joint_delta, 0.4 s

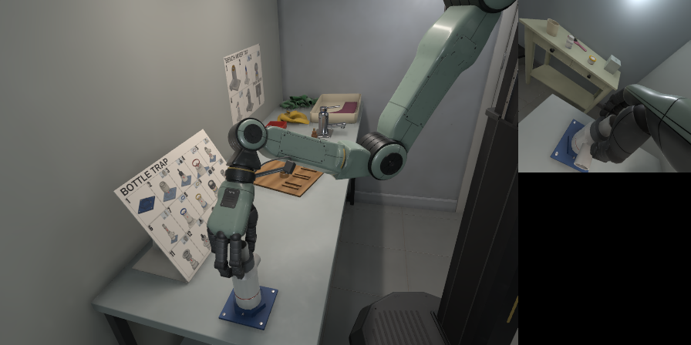R joints -18 24 91 29 -91 -47, 605 282 148, 1 0 -100, 33 95 0, 56, tips 20 18 149, 31 94 150, 8 94 150, -14 49 79. Torso joints 735. Base. Camera 487 779 617, 11 -88 -47, -99 -7 -10

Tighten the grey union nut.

R512623288599355141501t500500500m500499500r500500500 B500500500
